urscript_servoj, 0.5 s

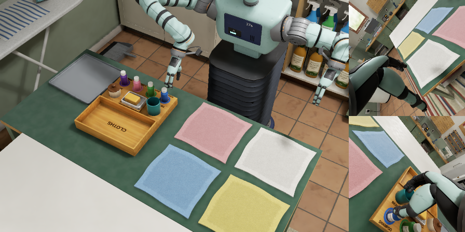R joints 112 63 -90 117 -136 84 -119, 525 -112 172, 0 0 -100, 100 1 0, 46, tips 13 10 104, 18 69 105, 4 68 105. L joints -24 78 67 128 123 -105 56, 342 446 235, 0 0 -100, -100 0 0, 81, tips 13 10 103, 18 -89 104, 3 -89 105. Torso joints 192. Base. Camera 1559 576 1333, -56 -37 -74, -54 84 -2
servoj([1.9611, 1.0975, -1.5665, 2.0471, -2.3778, 1.4612, -2.0778]) # right
rq_move(109) # right
set_thumb([0.013, 0.010, 0.104]) # right
set_index([0.018, 0.069, 0.105]) # right
set_middle([0.004, 0.068, 0.105]) # right
servoj([-0.4132, 1.3581, 1.1684, 2.2258, 2.1464, -1.8336, 0.9692]) # left
rq_move(0) # left
set_thumb([0.013, 0.010, 0.103]) # left
set_index([0.018, -0.089, 0.104]) # left
set_middle([0.003, -0.089, 0.105]) # left
set_torso([0.192])
set_base([0.000, 0.000, 0.0000])

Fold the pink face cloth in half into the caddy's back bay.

servoj([1.9553, 1.1111, -1.5650, 2.0528, -2.3765, 1.4528, -2.0798]) # right
set_thumb([0.013, 0.009, 0.104]) # right
set_index([0.018, 0.068, 0.105]) # right
set_middle([0.004, 0.069, 0.105]) # right
servoj([-0.4158, 1.3678, 1.1735, 2.2355, 2.1482, -1.8340, 0.9850]) # left
set_base([-0.002, 0.096, -0.0067])
